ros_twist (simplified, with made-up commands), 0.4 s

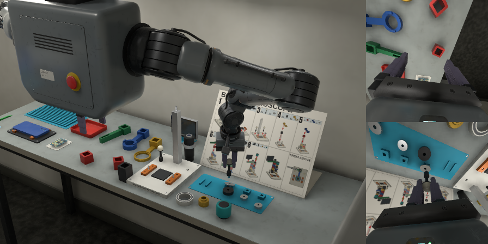R 403 -231 98, 18 10 -98, -50 87 -1, 20. L 315 326 139, 0 0 -100, -100 3 0, 94. Base. Camera -789 -844 914, 74 50 -44, 55 -83 -2

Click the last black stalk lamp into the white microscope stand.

right_twist: {linear: {x: 0.001, y: 0.267, z: -0.005}, angular: {x: 0.00, y: 0.00, z: 0.00}}
right_gripper: {position: 0.011}
left_twist: {linear: {x: 0.000, y: 0.000, z: 0.000}, angular: {x: 0.00, y: 0.00, z: 0.00}}
left_gripper: {position: 0.094}
cmd_vel: {linear: {x: 0.000, y: 0.000}, angular: {z: 0.000}}
